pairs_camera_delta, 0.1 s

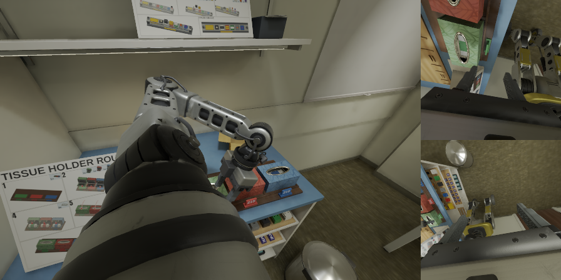R 352 155 -139, 0 81 58, 31 55 -77, 110. L 38 159 450, -39 81 44, 28 56 -78, 59. Base. Head 72 35. Camera 564, 0 -81 -58

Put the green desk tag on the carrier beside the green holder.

R: position x=+0 y=+0 z=+0 | L: position x=+4 y=-3 z=-4 rotation rx=-0.1 ry=+0.0 rz=+0.1 grip=+1
